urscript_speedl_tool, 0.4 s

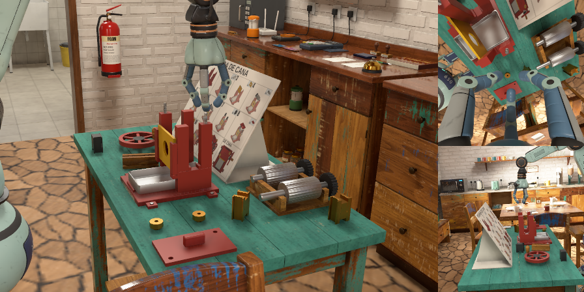R -21 296 1122, 5 100 2, 84 -4 -55, 33, tips 0 -25 146, 21 12 147, -21 12 146. Base. Camera 540, 1 34 94, 100 -2 0

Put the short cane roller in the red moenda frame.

speedl(in_tool([0.000, 0.000, 0.000, 0.00, 0.00, 0.00]), a=5)
rq_move(197)
set_thumb([0.000, 0.000, 0.000])
set_index([0.000, 0.000, 0.000])
set_middle([0.000, 0.000, 0.000])
set_base([0.097, -0.139, 0.000])
